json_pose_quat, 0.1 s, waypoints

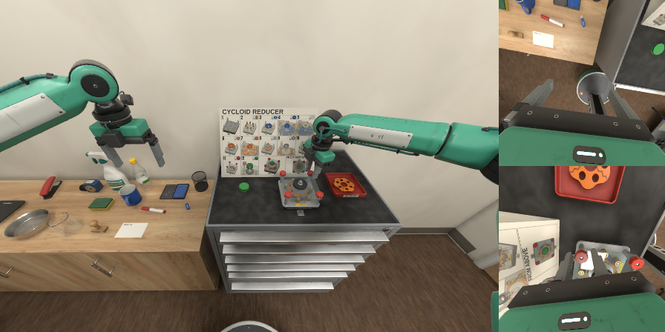R 624 -251 88, 0 1 -100, -95 -30 0, 36. L 510 305 237, 0 0 -100, 0 -100 0, 110. Base. Camera 141 -1 531, 76 -1 -65, -1 -100 0
{"right": {"position": [0.624, -0.251, 0.088], "rotation": [0.004, -0.807, 0.590, 0.003], "gripper": 0.036}, "left": {"position": [0.510, 0.305, 0.237], "rotation": [0.000, 1.000, 0.000, -0.001], "gripper": 0.110}, "base": [0.000, 0.000, 0.000]}

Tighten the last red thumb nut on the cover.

{"right": {"position": [0.624, -0.250, 0.088], "rotation": [0.006, -0.850, 0.526, 0.000], "gripper": 0.012}, "left": {"position": [0.510, 0.306, 0.237]}}
